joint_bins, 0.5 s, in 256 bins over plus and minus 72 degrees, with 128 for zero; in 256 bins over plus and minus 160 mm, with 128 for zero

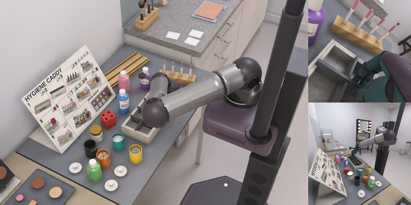R joints -54 97 -60 112 82 32 45, 429 -122 61, 3 -3 -100, 2 -100 3, 1, tips 15 39 124, 23 56 125, 6 55 125, -10 43 56, -22 42 51. Torso joints 817. Base. Camera -170 1067 1357, 35 -61 -71, -87 -49 0

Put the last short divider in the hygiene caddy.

129 128 129 127 128 127 128 0 127 128 128 128 127 128 129 128 129 128 128 128 128 128 128 128 128 128 128
